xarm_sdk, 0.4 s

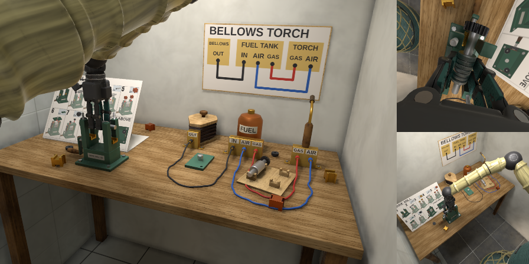R 774 66 154, 0 0 -100, 100 -7 0, 33. Base. Camera -70 -508 474, 91 23 -34, 26 -97 3
arm.set_servo_cartesian([774.5, 66.2, 153.6, -179.8, -0.1, 85.8])
arm.set_gripper_position(250)
base.move(0.0, 0.0, 0.0)

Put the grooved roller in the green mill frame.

arm.set_servo_cartesian([774.0, 65.8, 126.0, -179.9, -0.2, 85.8])
arm.set_gripper_position(190)
